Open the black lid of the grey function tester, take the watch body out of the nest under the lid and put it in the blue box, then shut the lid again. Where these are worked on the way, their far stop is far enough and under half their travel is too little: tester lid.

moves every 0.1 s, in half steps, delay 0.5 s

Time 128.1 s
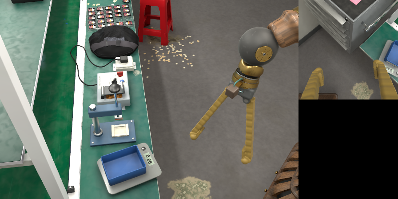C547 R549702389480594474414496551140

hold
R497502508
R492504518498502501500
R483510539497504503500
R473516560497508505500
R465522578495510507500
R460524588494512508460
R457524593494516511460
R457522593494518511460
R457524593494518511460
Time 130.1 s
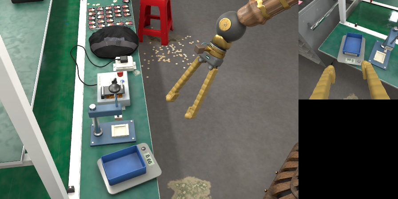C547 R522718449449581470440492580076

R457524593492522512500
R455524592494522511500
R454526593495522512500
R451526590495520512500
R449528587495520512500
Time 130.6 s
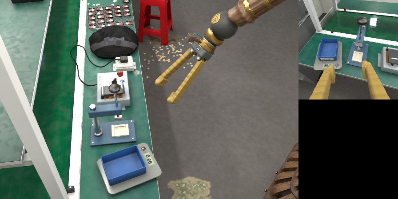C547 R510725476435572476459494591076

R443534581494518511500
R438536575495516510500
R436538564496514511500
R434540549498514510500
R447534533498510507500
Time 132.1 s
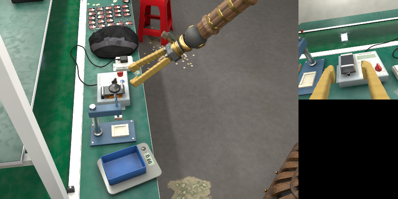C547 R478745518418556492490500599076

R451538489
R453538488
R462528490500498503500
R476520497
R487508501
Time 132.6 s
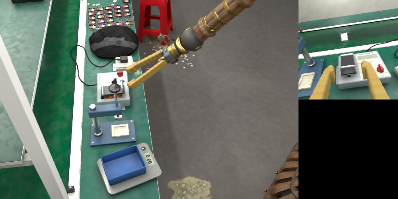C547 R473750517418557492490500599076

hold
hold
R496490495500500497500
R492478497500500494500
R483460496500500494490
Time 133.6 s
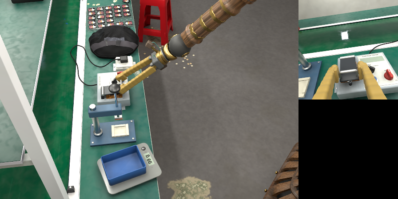C547 R463753516420559491489501599054

R429474488505502496500
R421482489506502498500
R423494488506500495500
R429500488506500498520
R441506490501500502500
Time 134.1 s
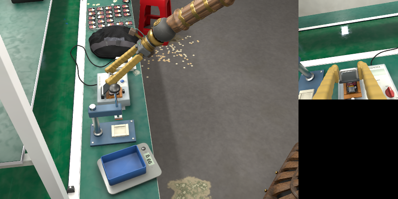C547 R450741514428569490488502599053

R459506493
R476504494500500506500
hold
hold
hold
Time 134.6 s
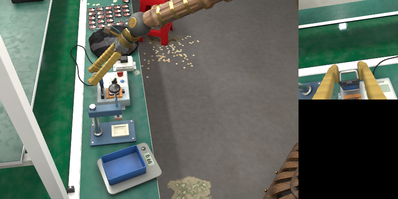C547 R433740512435576493489500599054

hold
hold
R514502501497498505500
R527502500495496510500
R534502502496496514500
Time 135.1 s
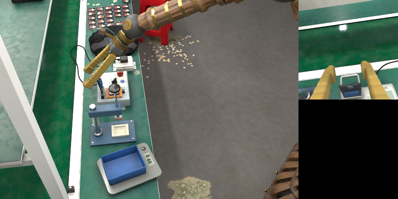C547 R430740512433574493489500599074

R537504503495496515500
R538506504495496515500
R535502504496498517500
R531502502496498517500
R528502502497498518470
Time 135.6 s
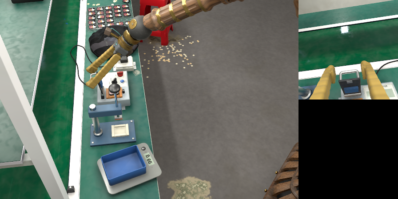C547 R434741512428569490487501599074

R530504503497500524500
R531504505497500527500
R531506505497500530500
R532510504498502534500
R528518505497504537500
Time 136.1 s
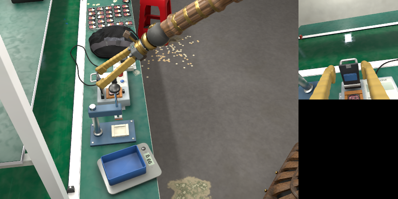C547 R444742513418556486485503599074

R520530504497504540500
R508538503496504541500
R493546501494502539500
R483548499495500536500
R485548498496500532500
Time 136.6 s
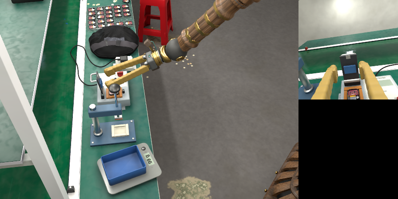C547 R452745514406530487487501599053

R492540497498500523500
R496528495499500514500
R497518497498500507487
R499508498498500504500
hold
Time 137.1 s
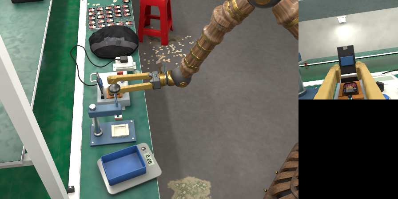C547 R451757515401498489489500599044

hold
hold
hold
R500494500
R502480499500498497492
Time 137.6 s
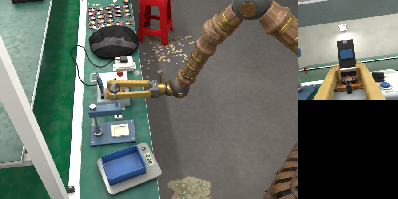C547 R451761514401490490490500599043

R508462493502498496500
R515454487502496493500
R532464470502492487504
R549482452504490480500
R561494436506488476500
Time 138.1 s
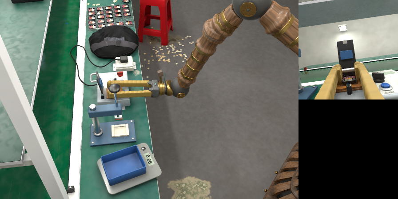C547 R451760514401491489489500599036

R569500424506486476500
R570502416506486476500
R564502410507486475500
R554502403506486476500
R544502398503486479500
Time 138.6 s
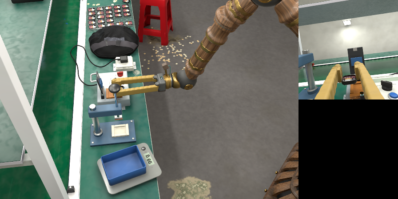C547 R462752504402504483483499599035

R533500395503488482500
R522500394505490485500
R513500390502492487500
R503498391502494490500
R493500392502494493500
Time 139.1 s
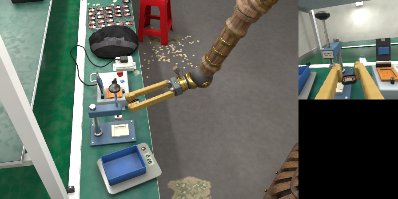C547 R478753478407525473472499596035

R486502393500494494500
R475502395499496496500
R466502400500498497500
R460502408
R462502419499498498500
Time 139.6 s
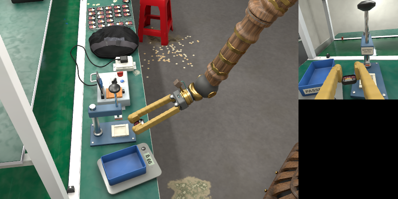C547 R481753451411535469467499594035

R471502443
R483502465
R491500484
hold
hold
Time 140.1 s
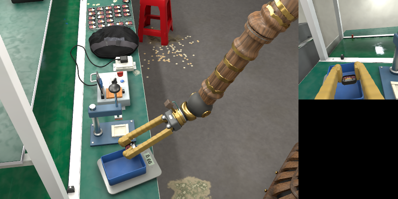C547 R472754424413538467465500594035

hold
R492508497
R482520494
R470536489501498502500
R461550486
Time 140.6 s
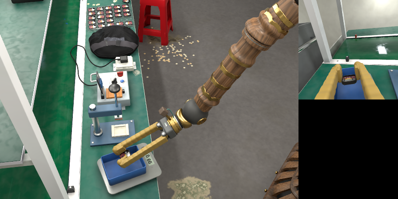C547 R468754417414538467464500593035

R468554488
R482550492
R492534497
R497522500500500500510
R500508500500500500505
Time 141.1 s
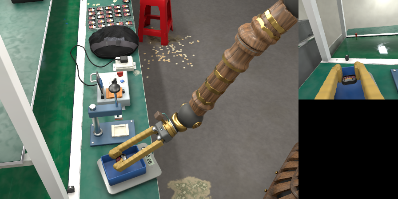C547 R462762415414538466463500593035

R500502500
hold
hold
hold
hold
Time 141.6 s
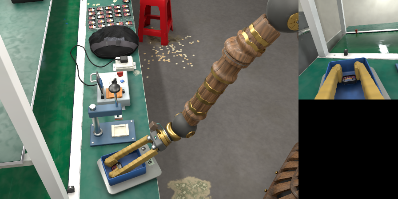C547 R459770414414537466463500593037

hold
R503484500
R504466502
R508442503
R515424508499500498500
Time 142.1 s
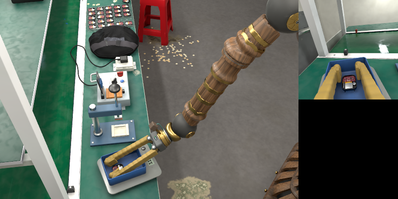C547 R459770414414537466463500593041

R524428519499500496500
R535444534502502493500
R550462555503502492500
R563476572502504490535
R565484581502504487500
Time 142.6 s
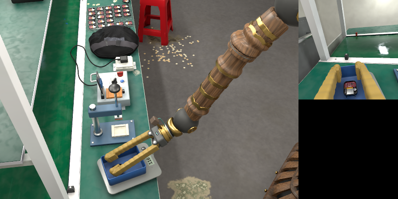C547 R461761415414537466463500593041

R559484589504504486500
R547484597504506486500
R534482603502508485500
R519484608502508485500
R505482610504508486500
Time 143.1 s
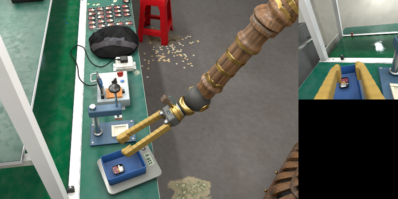C547 R475749431416545469466501594042

R495482610504508486500
R489482610504508486500
R485482608505510488500
R481482606505510488500
R470482606505510488500
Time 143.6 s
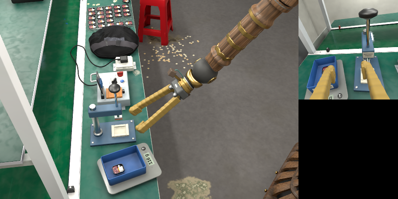C547 R484744460421556475472504596076

R459482602506510489500
R441486588505510490500
R427488577505510493500
R412488563506508495500
R403492550505508496500
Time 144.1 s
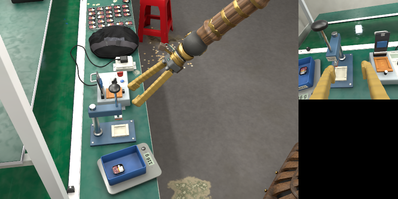C547 R479739490427566482479504598076

R396498532503508497500
R395504517503506500500
R409508502
R425510493501502502471
R447508491
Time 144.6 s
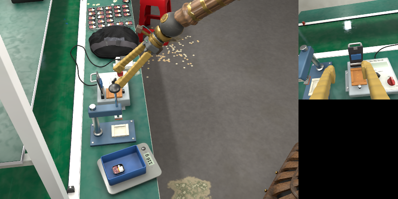C547 R461736509431572489486502599076

R467504492501500502500
R486500496
hold
hold
hold
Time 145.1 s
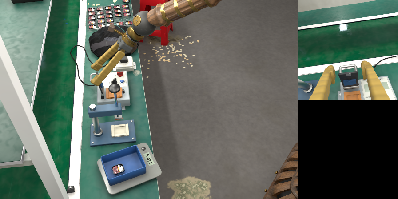C547 R436738513433574492489500599076

hold
hold
R513496499500500503500
R528494502500500506500
R548496503498500507500
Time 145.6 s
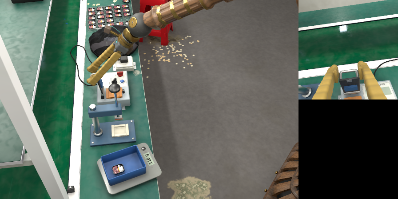C547 R434739512432573493489500599055

R563502506495500507500
R569512506494498505500
R568522505494498505500
R562532504492498507500
R555542502492496507500
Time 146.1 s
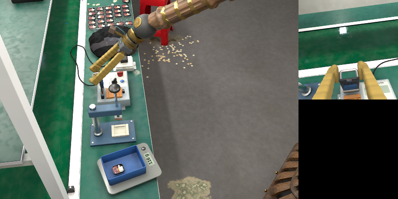C547 R439738513428569494490498599055

R547554502494494505490
R538562501495494507500
R526560499497496508500
R513548499499498508500
R504536499
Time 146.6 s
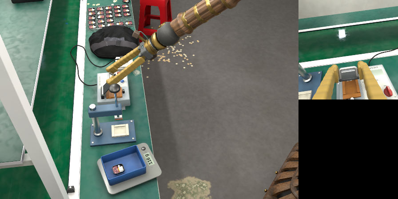C547 R456743515422563494491499600054

R502528499500500500520
R499518498500498500500
R499506498500498500500
R499504498
hold
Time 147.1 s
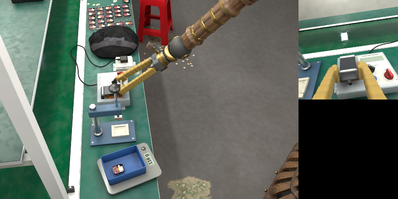C547 R464757516417556491490500599053

hold
hold
hold
hold
hold
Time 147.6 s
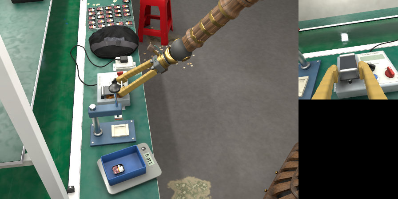C547 R464758515417555491489500599066

R508488501
R523476502500500497500
R541460504500500494500
R556448507500500494500
R562438507500500494500
R558440505502500493500
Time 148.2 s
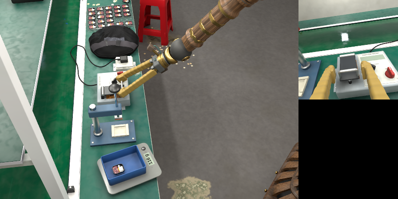C547 R464757515417555491489500599074

R544456504
R528472505499500496500
R514488501
hold
hold
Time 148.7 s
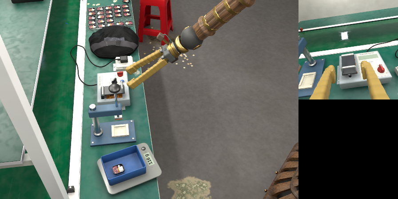C547 R477745517419559491489500599074

hold
hold
hold
hold
hold
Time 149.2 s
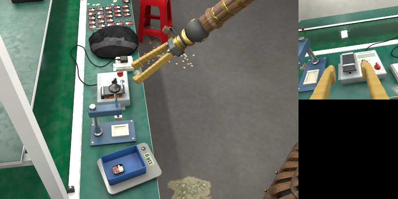C547 R482740518421561491489500599074

hold
hold
hold
hold
hold
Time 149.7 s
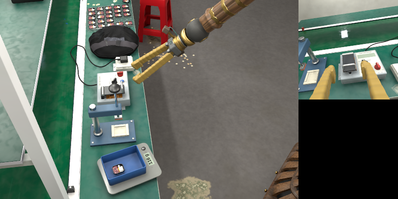C547 R482740517421561491489500599074

hold
hold
hold
hold
hold
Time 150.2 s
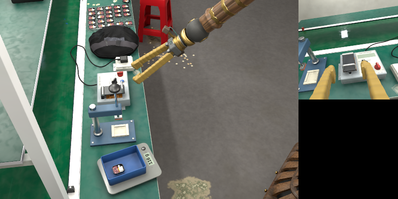C547 R482740517421561491489500599074

done
